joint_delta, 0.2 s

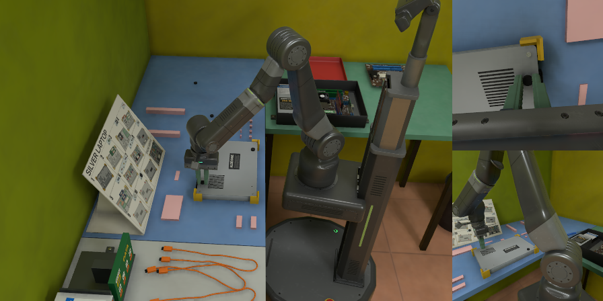R joints -38 31 96 0 53 120, 444 222 45, 0 0 -100, 99 14 0, 13. Torso joints 373. Base. Camera 95 1314 1151, 18 -74 -65, -97 -24 0

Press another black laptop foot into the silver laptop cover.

R500504501500495500496 B500500500
